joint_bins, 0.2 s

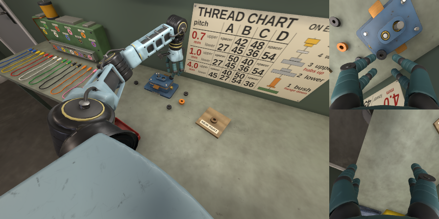R joints 168 50 -147 116 -47 87 172, 376 -249 269, -1 0 -100, 66 75 -1, 112, tips 19 -66 131, 19 66 131, -19 66 131, -19 -66 131. L joints 65 55 -47 71 -111 105 78, 535 440 102, 0 0 -100, 33 94 0, 33, tips 19 24 131, 19 -25 131, -19 -24 131, -19 25 131. Torso joints 682. Base. Head 47 52. Camera 104 55 515, 41 44 -79, 73 -68 0

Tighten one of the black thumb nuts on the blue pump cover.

128 128 128 128 128 128 128 255 128 128 128 128 128 128 128 128 128 128 128 128 123 127 130 128 126 125 163 75 128 128 128 128 128 128 128 128 128 128 128 128 128 128 128 128 128 128
